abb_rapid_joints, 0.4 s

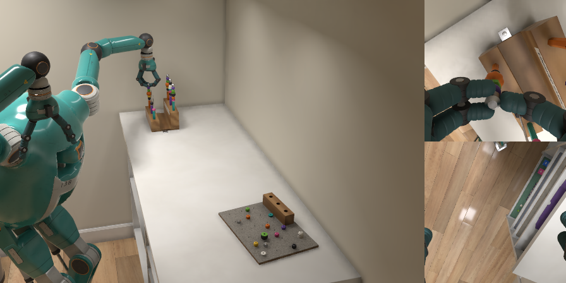R joints 170 100 -92 121 140 -115 4, 278 -284 1166, -1 0 -100, 47 88 0, 126, tips 0 -75 146, 12 74 147, -12 74 147. L joints 104 143 -101 64 -70 86 -58, 93 793 968, -1 5 -100, 100 0 -1, 3, tips 0 12 129, 12 -8 130, -12 -8 130. Torso joints 395. Base. Camera 1095 -1332 1772, -27 86 -43, 95 30 0
T_ROB_R: MoveAbsJ [169.9,99.9,-91.6,121.4,139.7,-115.3,3.7], vmax, fine, tool0;
T_ROB_R: g_MoveTo 126.1;
T_ROB_R: Set_thumb [0.0,-74.9,145.6];
T_ROB_R: Set_index [11.5,73.6,146.7];
T_ROB_R: Set_middle [-11.5,73.6,146.7];
T_ROB_L: MoveAbsJ [103.9,142.7,-100.8,64.5,-69.5,86.4,-57.6], vmax, fine, tool0;
T_ROB_L: g_MoveTo 2.6;
T_ROB_L: Set_thumb [0.0,11.8,128.7];
T_ROB_L: Set_index [11.5,-8.1,130.3];
T_ROB_L: Set_middle [-11.5,-7.7,129.7];
Set_torso [394.8];
Set_base [0.0,0.0,0.0];

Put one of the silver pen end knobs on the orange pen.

T_ROB_R: MoveAbsJ [170.0,99.8,-91.5,121.3,139.8,-115.3,3.8], vmax, fine, tool0;
T_ROB_L: MoveAbsJ [109.6,144.4,-100.8,64.3,-72.3,88.3,-108.3], vmax, fine, tool0;
T_ROB_L: g_MoveTo 0.0;
T_ROB_L: Set_thumb [0.0,9.8,127.7];
T_ROB_L: Set_index [11.5,-5.5,128.9];
T_ROB_L: Set_middle [-11.5,-6.3,129.1];
Set_base [0.1,-0.2,0.0];
